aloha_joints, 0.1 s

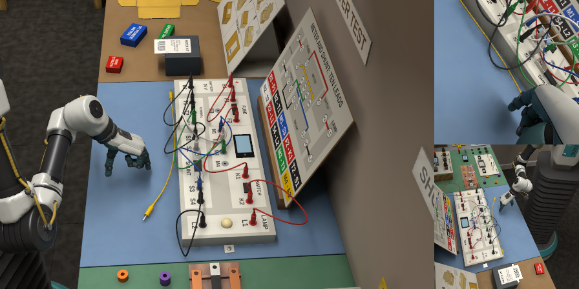R joints -25 20 127 -14 -92 61, 247 -371 31, -16 0 -99, 57 -82 -9, 62, tips 15 -5 124, 15 99 125, 6 44 75, -10 40 66, -22 39 59. Torso joints 461. Base. Camera -709 -829 1131, 70 17 -69, 26 -96 3
[-0.445, 0.344, 2.223, -0.242, -1.609, 1.059, 0.64, 0.015, -0.005, 0.124, 0.015, 0.099, 0.125, 0.006, 0.044, 0.075, -0.010, 0.040, 0.066, -0.022, 0.039, 0.059, 0.461, 0.000, 0.000, 0.000]

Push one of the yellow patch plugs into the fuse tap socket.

[-0.417, 0.380, 2.207, -0.136, -1.477, 1.036, 0.64, 0.015, -0.006, 0.124, 0.015, 0.099, 0.125, 0.006, 0.044, 0.075, -0.010, 0.040, 0.066, -0.021, 0.040, 0.059, 0.461, 0.000, 0.000, 0.000]
